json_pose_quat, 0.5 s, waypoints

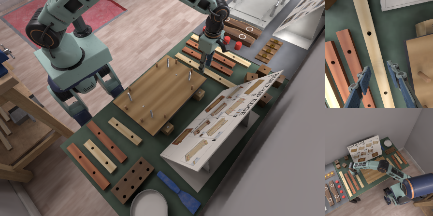R 415 482 46, 0 0 -100, 15 -99 0, 46. Base. Camera 751 -44 706, -40 29 -87, 66 75 -5
{"arm": {"position": [0.415, 0.482, 0.046], "rotation": [0.001, -0.997, -0.073, -0.001], "gripper": 0.046}, "base": [0.000, 0.000, 0.000]}

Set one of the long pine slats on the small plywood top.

{"arm": {"position": [0.416, 0.482, 0.023]}}
